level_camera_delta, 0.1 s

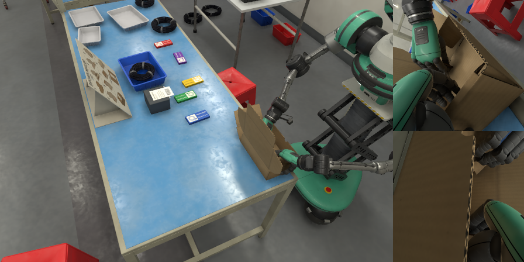R 282 1028 807, -60 80 5, -11 -2 -99, 0, tips 13 41 124, 16 54 124, 3 52 125, -12 50 121, -27 49 109. L 378 1003 655, -38 93 -1, 32 12 -94, 52, tips 16 -17 124, 21 -87 125, 4 -81 125, -12 -80 121, -27 -84 109. Base. Camera 1794, 1 76 65, 100 -1 0

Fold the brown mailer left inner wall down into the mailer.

R500512502501500499500t507535481i503481492m502491495r500497499l500500500 L526501509501493488505t499504500i500498501m500498500r500497501l500498500 B500500500
